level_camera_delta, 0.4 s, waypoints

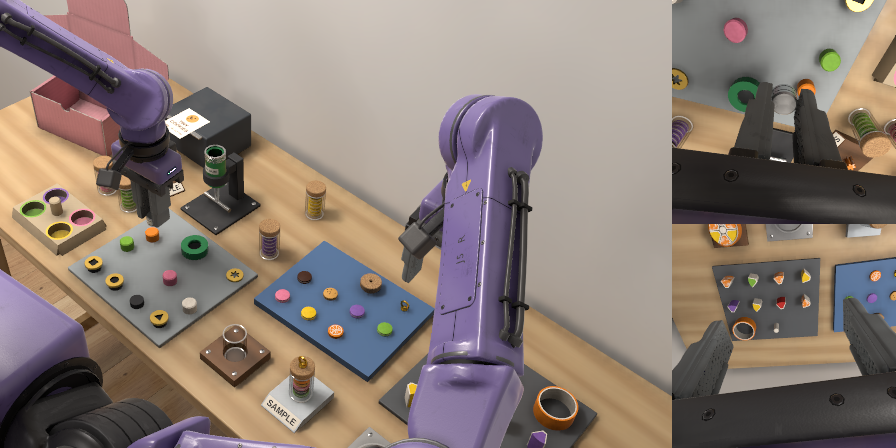R 174 675 615, 0 100 0, -82 0 57, 94. L -220 882 935, 0 100 0, -82 0 57, 21. Base. Camera 983, 5 69 72, 100 -7 0

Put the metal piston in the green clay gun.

R501500500 L555439580499500500498 B500500500
